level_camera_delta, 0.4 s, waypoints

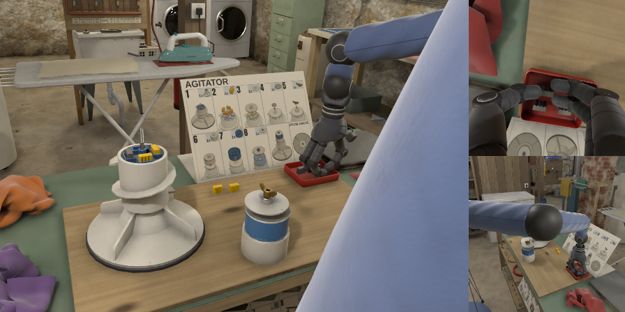R 288 542 1013, 0 100 1, -84 1 -54, 16, tips 0 -21 159, 15 15 159, -15 20 161. Camera 576, 2 44 90, 100 -5 0

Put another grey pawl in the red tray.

R500501500500500500510t500495500i500506500m500504500
